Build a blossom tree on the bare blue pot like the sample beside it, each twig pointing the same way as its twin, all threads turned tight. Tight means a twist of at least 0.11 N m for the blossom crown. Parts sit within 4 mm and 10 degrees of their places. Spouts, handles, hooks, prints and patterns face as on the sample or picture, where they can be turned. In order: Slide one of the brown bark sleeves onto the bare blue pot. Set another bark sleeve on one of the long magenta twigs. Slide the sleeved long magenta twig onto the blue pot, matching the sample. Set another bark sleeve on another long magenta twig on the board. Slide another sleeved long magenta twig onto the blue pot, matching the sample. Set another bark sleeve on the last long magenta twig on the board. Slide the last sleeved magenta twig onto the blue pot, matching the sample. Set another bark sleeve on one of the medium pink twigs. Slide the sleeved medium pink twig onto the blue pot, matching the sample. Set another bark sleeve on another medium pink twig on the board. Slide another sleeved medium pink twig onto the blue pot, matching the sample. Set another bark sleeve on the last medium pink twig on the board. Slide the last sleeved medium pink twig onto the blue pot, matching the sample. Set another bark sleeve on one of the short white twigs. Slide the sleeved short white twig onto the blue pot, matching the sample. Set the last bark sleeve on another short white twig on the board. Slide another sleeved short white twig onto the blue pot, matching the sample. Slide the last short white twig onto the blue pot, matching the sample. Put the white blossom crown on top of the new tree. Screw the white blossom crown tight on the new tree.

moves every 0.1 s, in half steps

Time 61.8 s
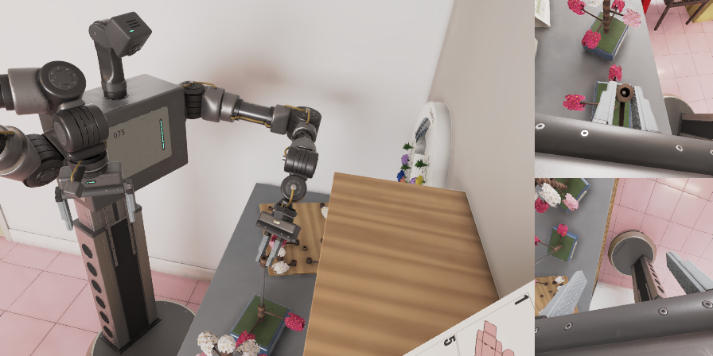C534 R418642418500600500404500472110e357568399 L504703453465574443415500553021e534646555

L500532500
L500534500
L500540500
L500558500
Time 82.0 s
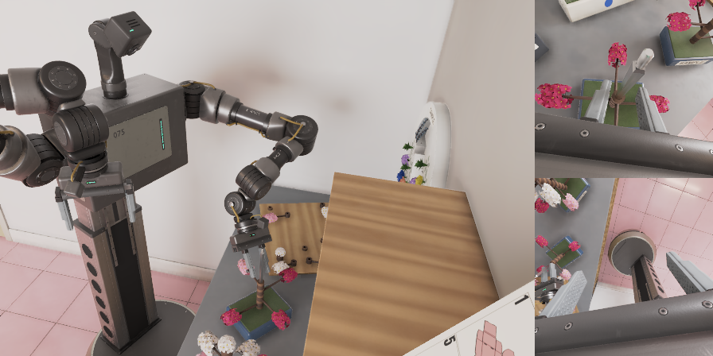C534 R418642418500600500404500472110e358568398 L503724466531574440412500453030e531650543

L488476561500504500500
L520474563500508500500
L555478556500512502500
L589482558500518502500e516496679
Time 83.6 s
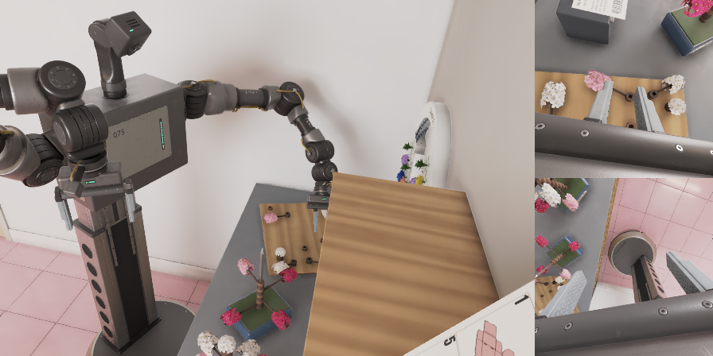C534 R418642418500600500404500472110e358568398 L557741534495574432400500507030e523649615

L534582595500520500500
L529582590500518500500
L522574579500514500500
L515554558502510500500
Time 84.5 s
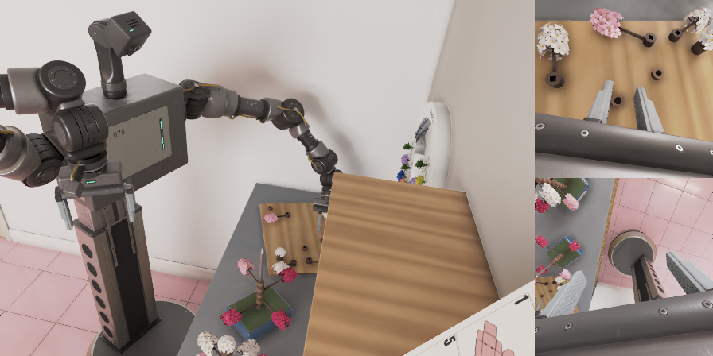C534 R418642418500600500404500472110e358568398 L563760554485574434402500522030e524661608

hold
L502508501
L503520503
L502534501
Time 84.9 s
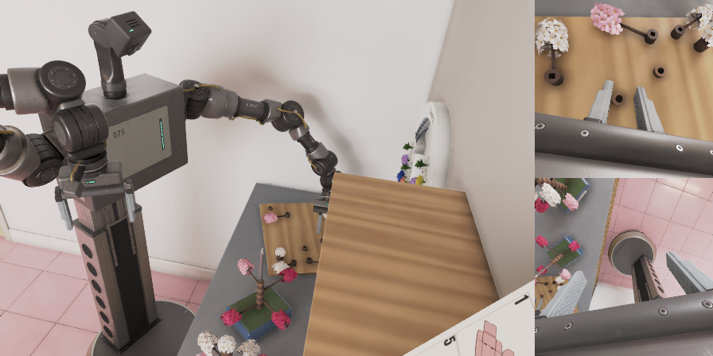C534 R418642418500600500404500472110e358568398 L564763555485574434402500522030e524663607

L500542502
L500536502502500500500
L500524500
L500512498
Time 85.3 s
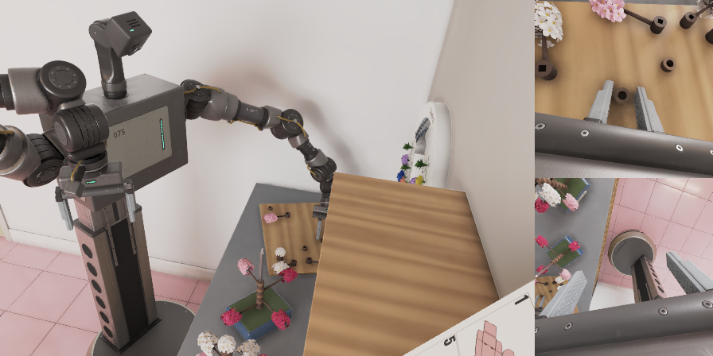C534 R419642418500600500404500472110e358568398 L564769555485574434402500522030e523669603

hold
hold
hold
L502500500500500500488
hold
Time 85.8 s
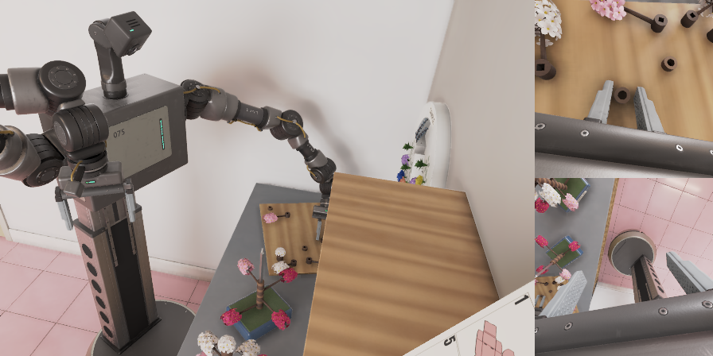C534 R418642418500600500404500472110e358568398 L564770555485574435402500522027e523670603

L500500500
hold
L500500500500500500495
L500500500
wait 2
L500486500
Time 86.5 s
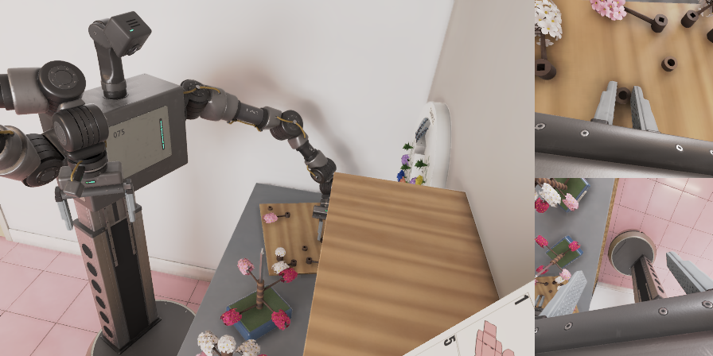C534 R418642418500600500404500472110e358568398 L564770555485574434402500522020e523670602

L499472502
L494456510
L484450520500502500500
L467460548500506500500
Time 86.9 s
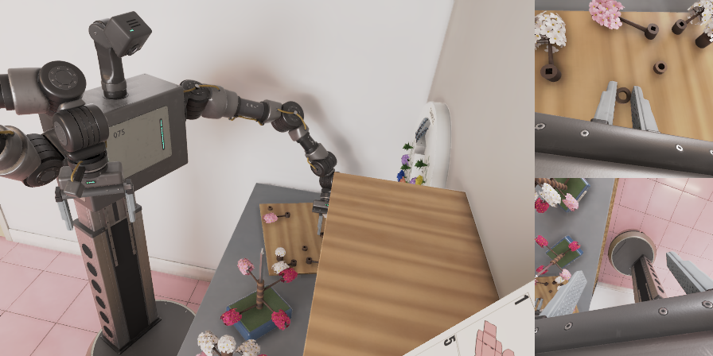C534 R418642418500600500404500472110e358568398 L563762557486574435402500522020e523662609

L449478575498510500500
L433492595498512500500
L427498603500512500500
L425500605500512502500
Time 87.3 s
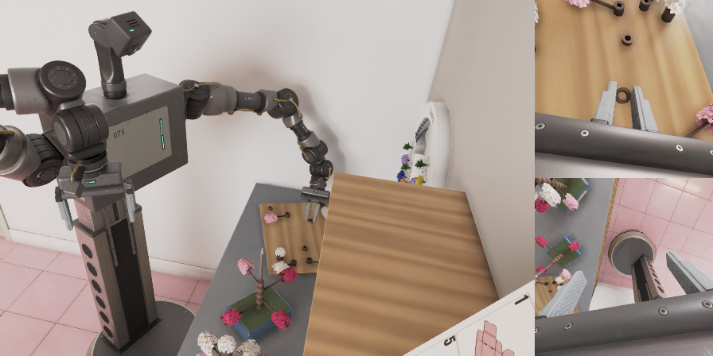C534 R418642418500600500404500472110e358568398 L550760575481574436404501529020e518655622

L426500601500512502500
L433502593500512500500
R500500498 L442502582500510500500
L457500560
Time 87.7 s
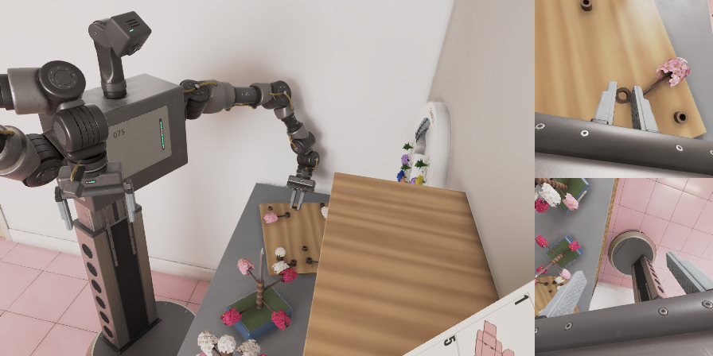C534 R418642418500600500404500472110e358568398 L536760594476574437407500536020e511652632

L474500537500504502500
L488500517
L497500505500502500500
hold
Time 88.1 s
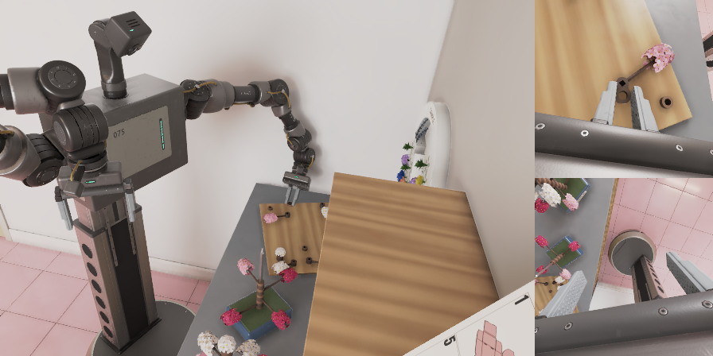C534 R418642418500600500404500472110e358568398 L533760599474574438408500538020e510651633

hold
hold
L496504493
L494508485
L489518474
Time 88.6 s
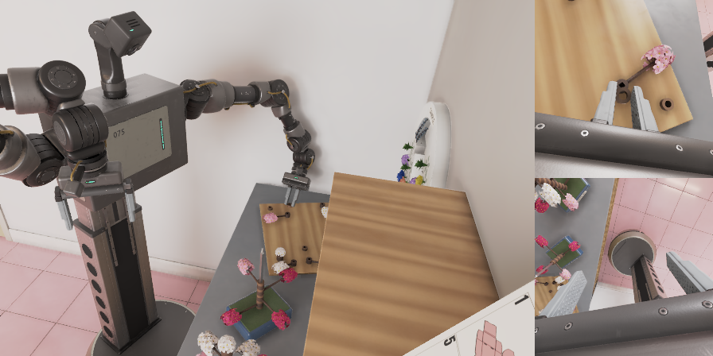C534 R418642418500600500404500472110e358568398 L532761598474574438408500538020e510651633

L488524468
L492524475
L496520491
L500512498
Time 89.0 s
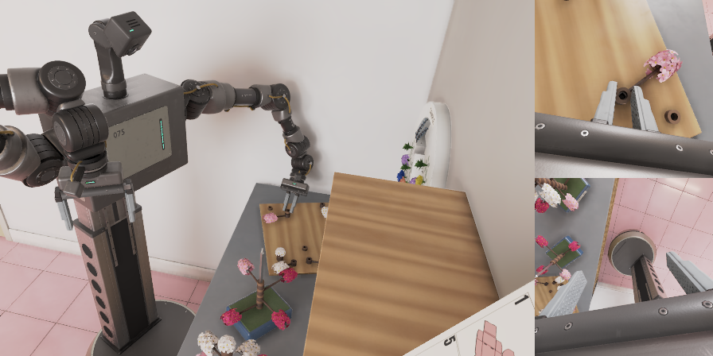C534 R418642417500600500404500472110e358568398 L531765593474574438408500538020e511654631

L500506500500500500510
L500500500500500500506
L500500500
hold
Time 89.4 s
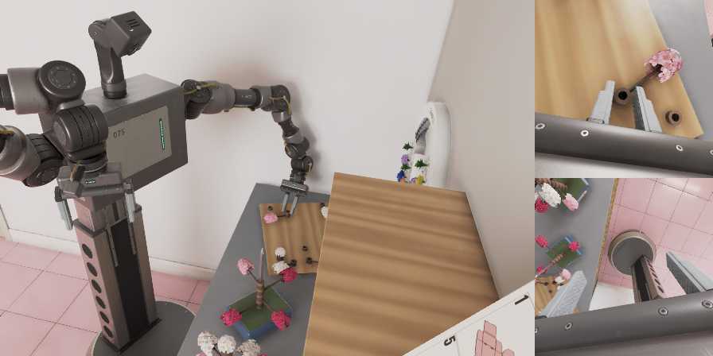C534 R418642418500600500404500472110e358568398 L531766593474574438408500538026e511655631

L500502500
L499508502
L499514502
L500512500
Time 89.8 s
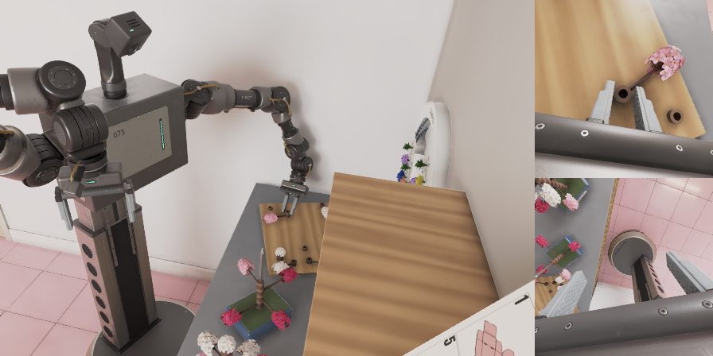C534 R418642418500600500404500472110e358568398 L530767593474574438408500538026e511656630

L502506500
hold
hold
L498500500500500500492
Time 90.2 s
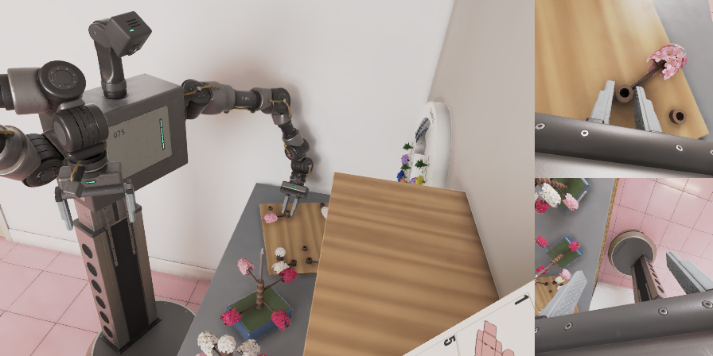C534 R418642418500600500404500472110e358568398 L531768593474574438408500538026e511657629

hold
hold
hold
L500500500500500500495
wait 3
L500486500
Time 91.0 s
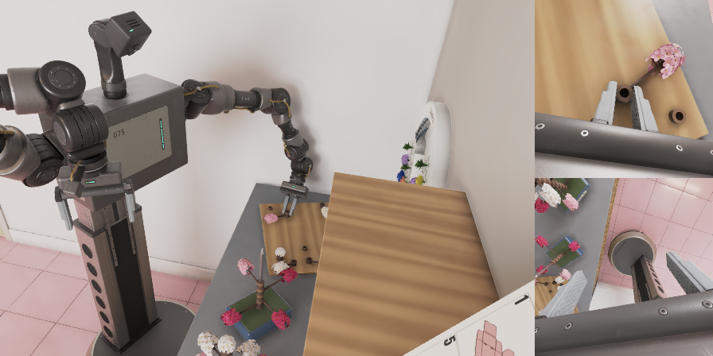C534 R418642418500600500404500472110e358568398 L531768593474574438408500538020e511657629

L501468498
L503444487500498500500
L503428470
L505428439500498500500
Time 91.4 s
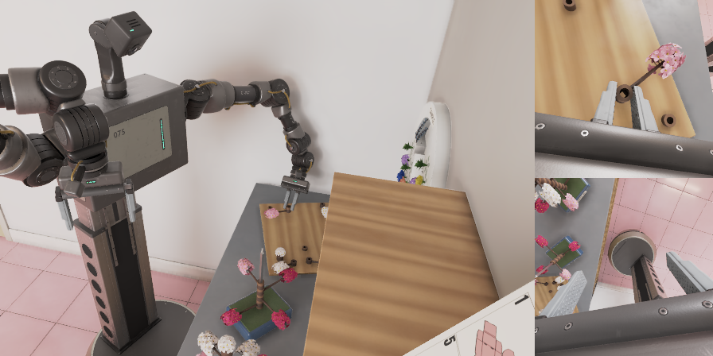C534 R418642418500600500404500472110e358568398 L531758591475574438407500537020e510649634

L509436405500498500500
L510442384500496500500
L509442378500496500500
L502440376500494500500
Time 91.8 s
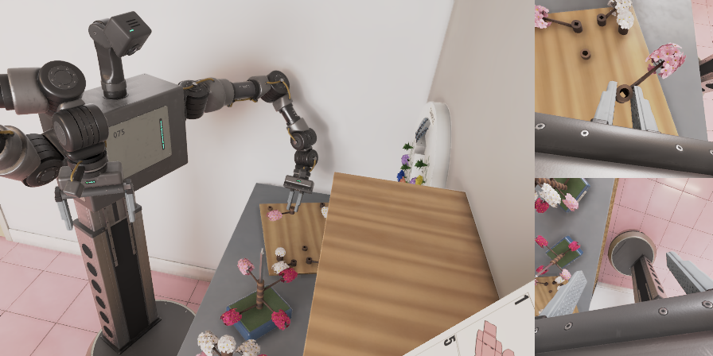C534 R418642418500600500404500472110e358568398 L533746569477574437406500535020e510644634

L498440377500494500500e525486475
L493440380498494500500
L490438379498496500500
L485440380500496500500
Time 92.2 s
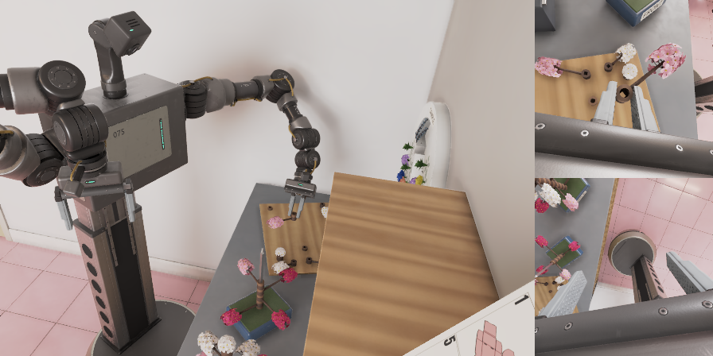C534 R418642418500600500404500472110e358568398 L532734544479574436405500531020e515642629

L481438381500494500500
L475438383498494500500
L468436382498494500500
L463436384500494500500e540486430
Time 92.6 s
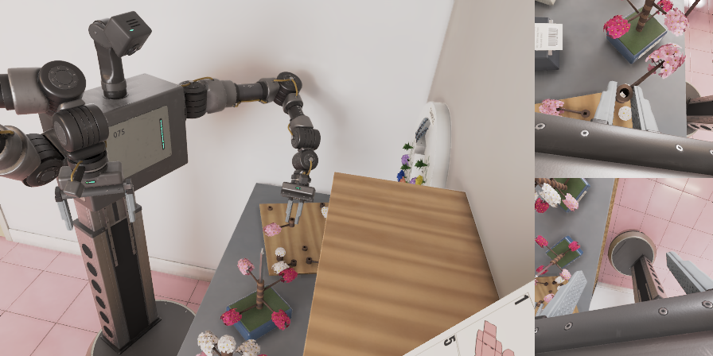C534 R418642418500600500404500472110e358568398 L527721520482574435404500527020e522641618

L461436386e541476424
L458438389500496500500
L452438390500494500500
L447434394498494500500
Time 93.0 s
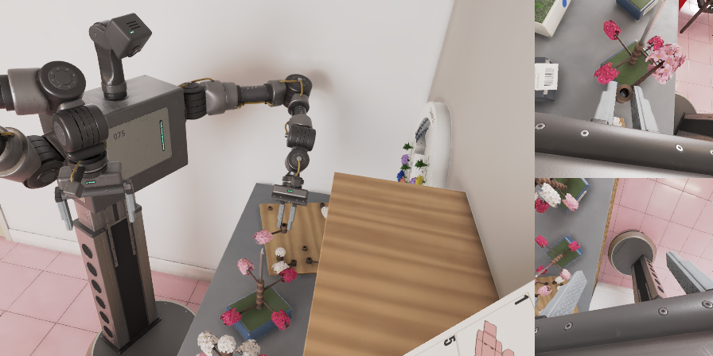C534 R418642417500600500404500472110e357569399 L519708497484574435403500524020e531637601

L443436395498494500500
L443442403
L448448416500496500500e513460402
L460462438500496500500
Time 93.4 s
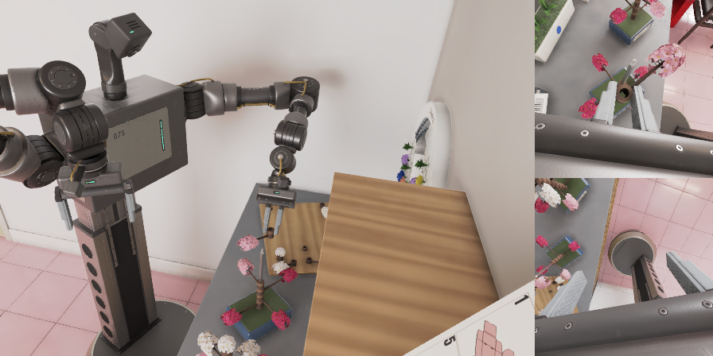C534 R418642417500600500404500472110e357569399 L507696477486574434402500521020e535630580

L474474463
L488488484
hold
hold
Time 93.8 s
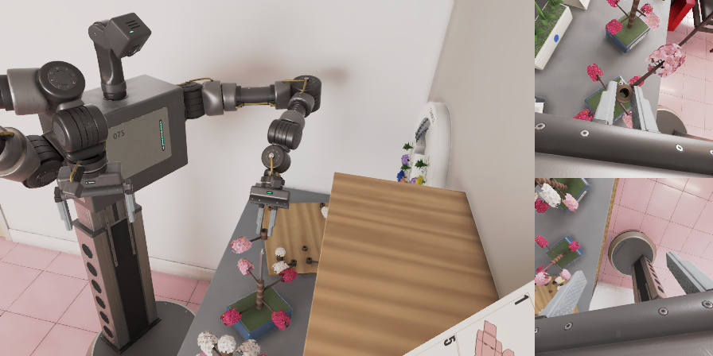C534 R418642418500600500404500472110e357569399 L504693472487574434402500519020e535627574

hold
hold
L495502481
L493506465
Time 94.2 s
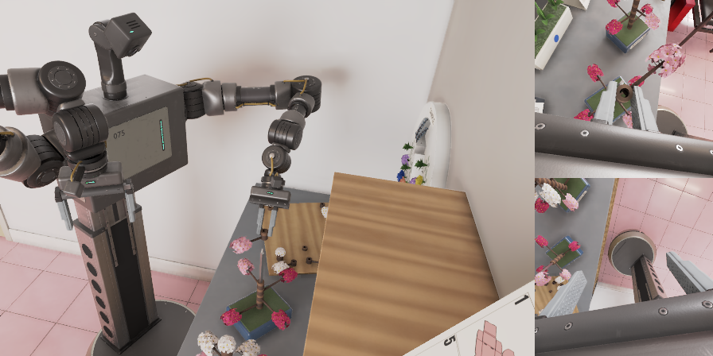C534 R418642418500600500404500472110e357569399 L504693470487574434402500519020e535628573

L495514464
L498520476
L499524488
L500526498
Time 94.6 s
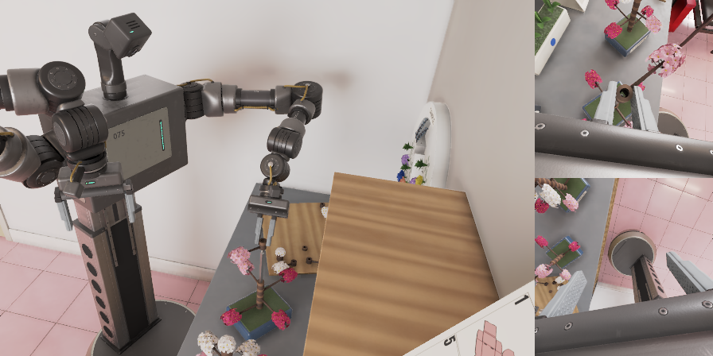C534 R418642417500600500404500472110e357569399 L503697465487574434402500520020e536630567

L500528502
L500528502
L498530500
L500528500
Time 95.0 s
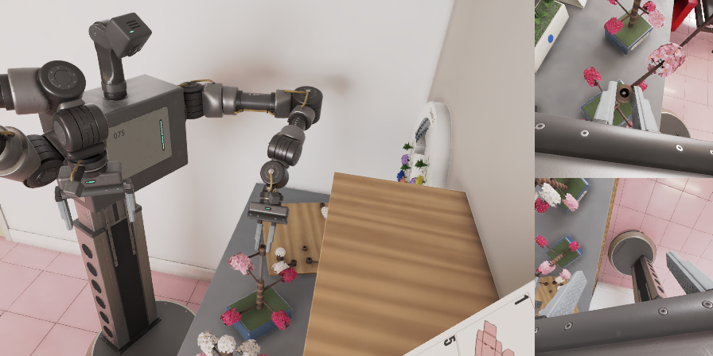C534 R418642418500600500404500472110e357569399 L503702465487574434402500519020e536635566

L500520500
hold
hold
hold
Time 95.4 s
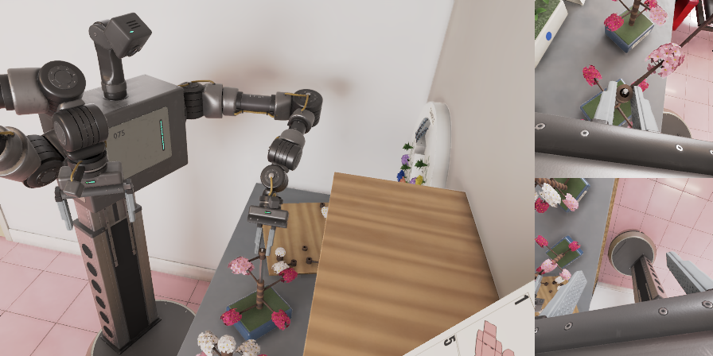C534 R418642418500600500404500472110e357569399 L503705465487574434402500519020e536637566

hold
L500510500
L500520500
L500530500
L500534500
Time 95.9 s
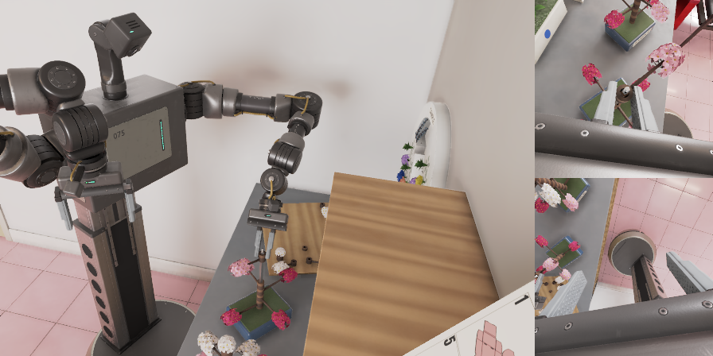C534 R418642418500600500404500472110e357569399 L503708465487574434402500519020e536639566

L500538500
L500538500e499516496
L500536500e497520495
L500534500
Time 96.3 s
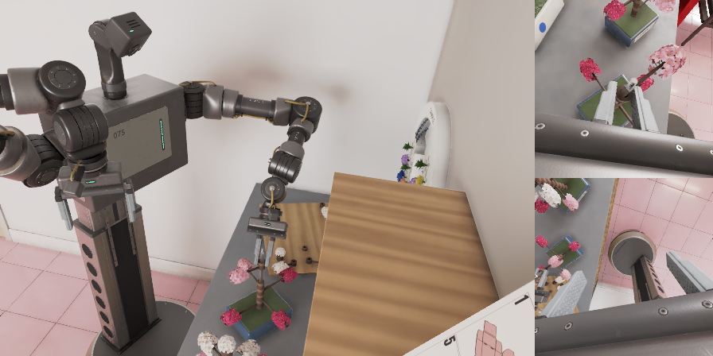C534 R418642418500600500404500472110e358568398 L503716465487574434402500519020e535644565

L500536500
L500536502
L500538502
L500536500
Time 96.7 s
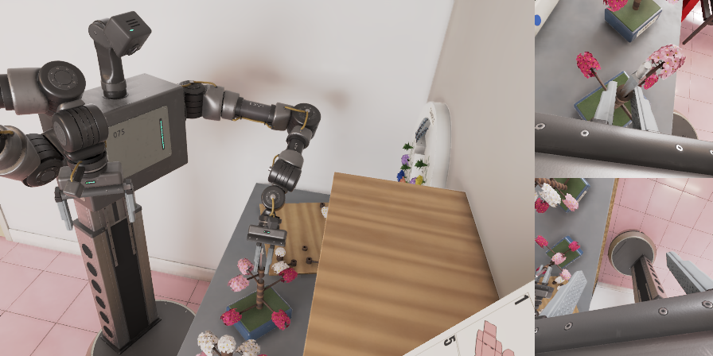C534 R418642417500600500404500472110e358568398 L503724465487574434402500520020e534650565

L500530500
L500524500
L500516500
L500506500502500500510
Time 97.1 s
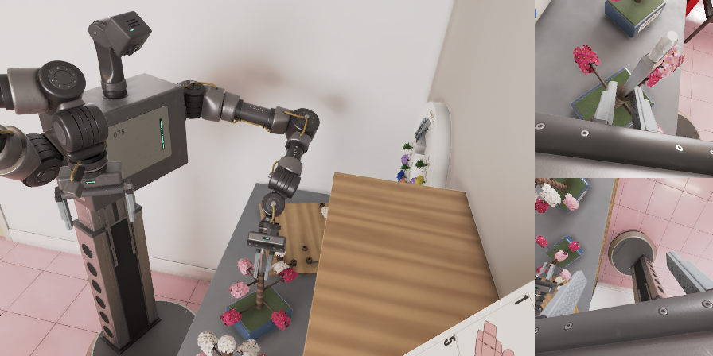C534 R418642418500600500404500472110e358568398 L503729465487574434402500520020e534653565

hold
hold
hold
hold
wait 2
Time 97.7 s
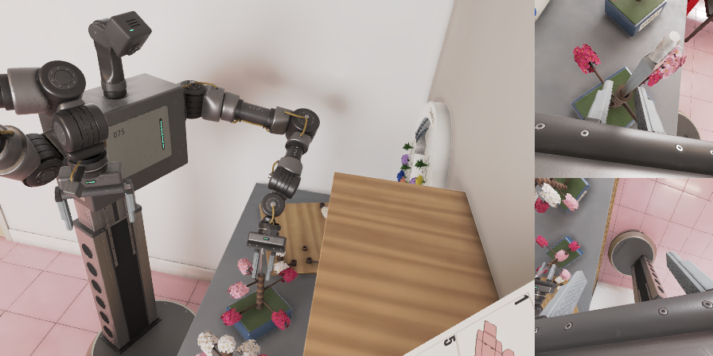C534 R418642418500600500404500472110e358568398 L503729465487575435402500519030e534653564

L501492512
L505484528500498500500
L515478552498496500500
L526482572498492500500e503478578
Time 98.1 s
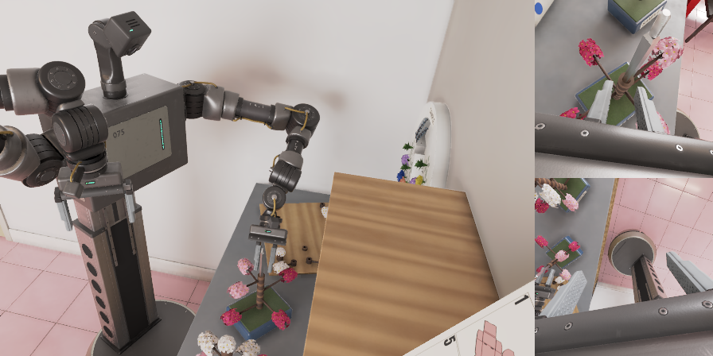C534 R418642417500600500404500472110e358568398 L505726472488574434402500517030e534651571

L544508592500484500500e496492600
L557534603500476500500e484514609
L562552606500472500500e476524611
L564556606500470500500
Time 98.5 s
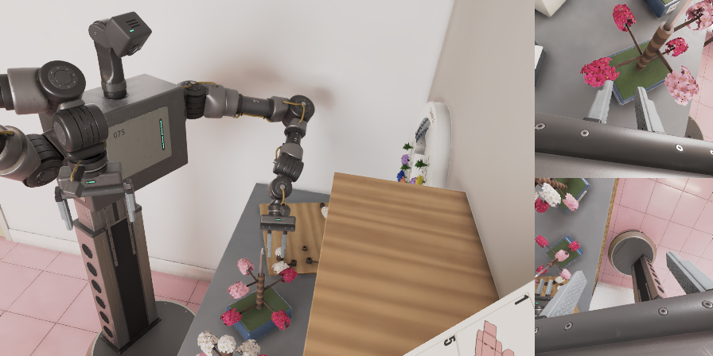C534 R418642418500600500404500472110e357568398 L517733493500574433400500501030e532652592

L564558606500470500500
L564556606500470500500
L564556606500470500500
L564556608500470500500e467504566
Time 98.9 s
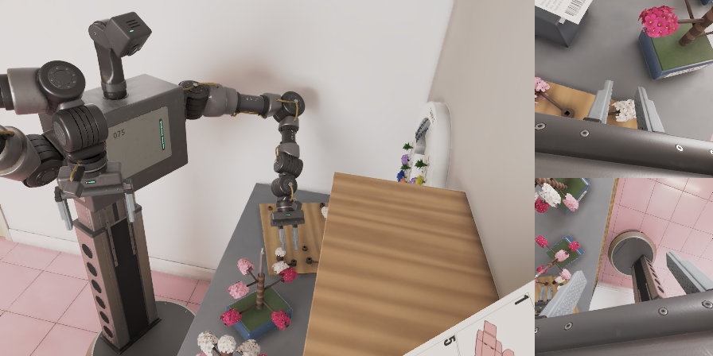C534 R418642418500600500404500472110e357568399 L530745515514574434402500479030e524656611

L564556606500470500500
L564556608500470500500
L558554601500472500500
L551546588500476498500
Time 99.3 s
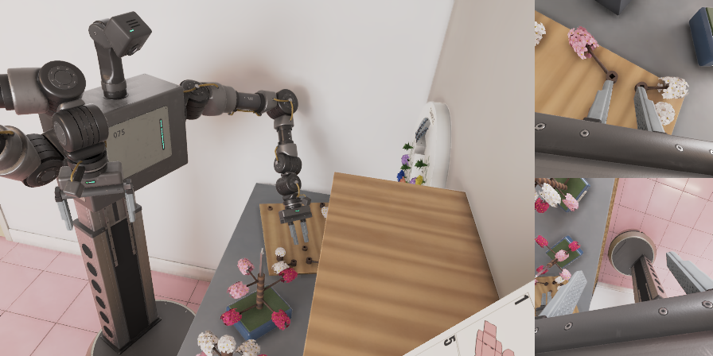C534 R418642418500600500404500472110e357568398 L542756536526574438408499460030e518657621

L539534565501482498500
L525522541502488500500
L511510518
L503502505500498500500
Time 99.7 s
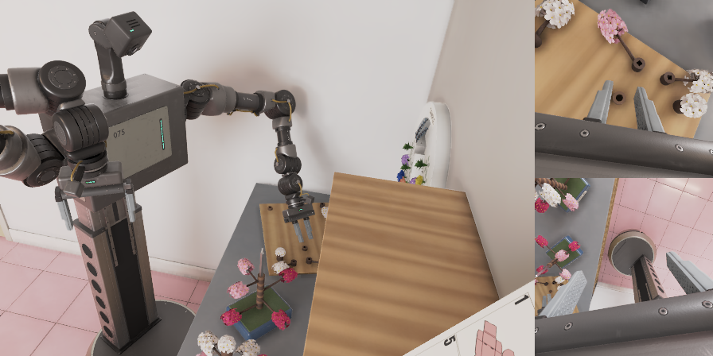C534 R418642418500600500404500472110e357568398 L546760544531574441411500454030e516658623

hold
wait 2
L500510500
L500520498
L500536498
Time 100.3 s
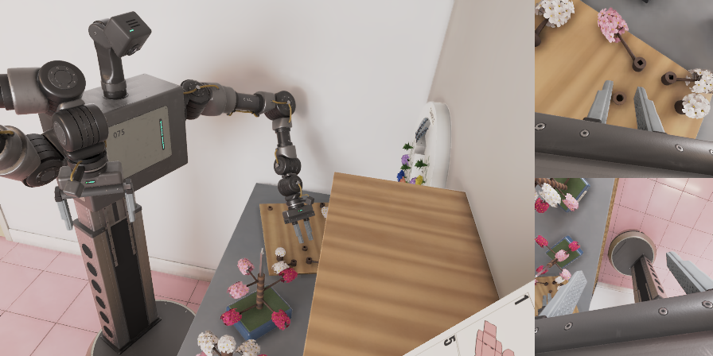C534 R418642418500600500404500472110e357568398 L546762543531574441411500454030e516660622

L500544498
L500538500
L498526500
L500512500e504504491
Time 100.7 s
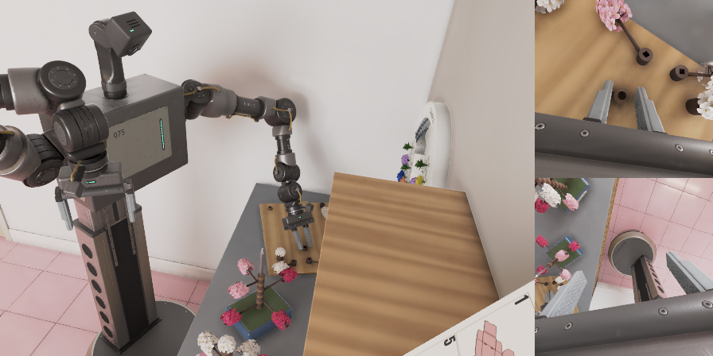C534 R418642418500600500404500472110e357568398 L547769543531574441411500454030e517665619

Le504500493
L500500500
hold
L500500500500500500487
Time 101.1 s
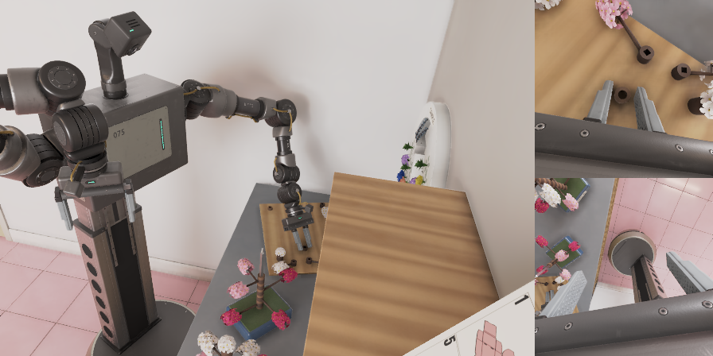C534 R418642418500600500404500472110e358568398 L546770543531574441411500454030e517665618

L500500500
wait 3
L500500500500500500496
hold
hold
L500486500
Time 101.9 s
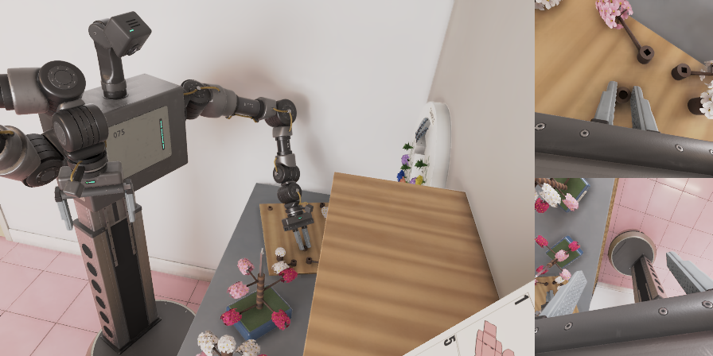C534 R418642418500600500404500472110e358568398 L546770543531574441411500454020e517665618

L500472500
L501456496500504500500
L500452490500510500500
L502460477500524500500
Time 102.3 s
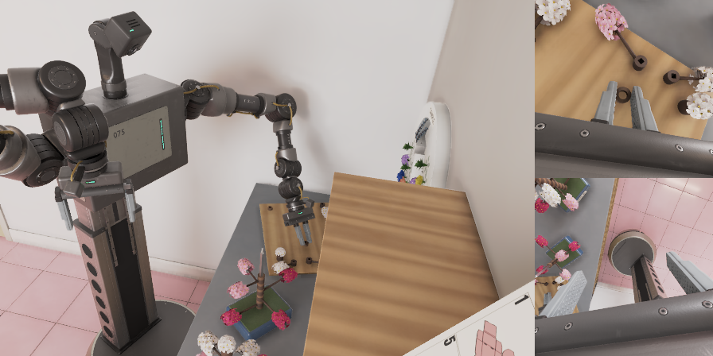C534 R418642418500600500404500472110e358568398 L546762542529574440410500456020e517660621

L504478466500534500500
L504494460500542500500
L505502462500540500500
L505502470500532500500
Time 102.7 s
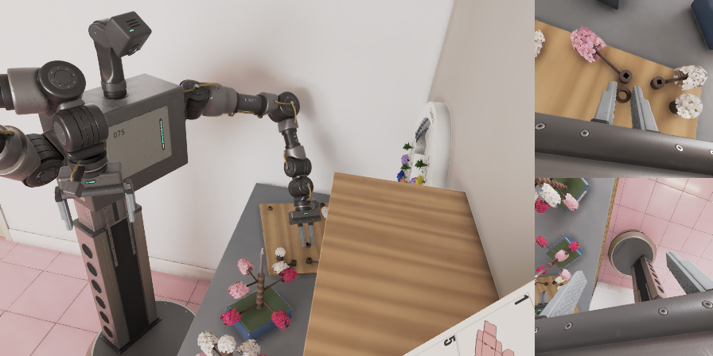C534 R418642418500600500404500472110e358568398 L547760535513574434402500482020e520659616

L501500481500520500500
hold
L500498498
L500498502500500500500
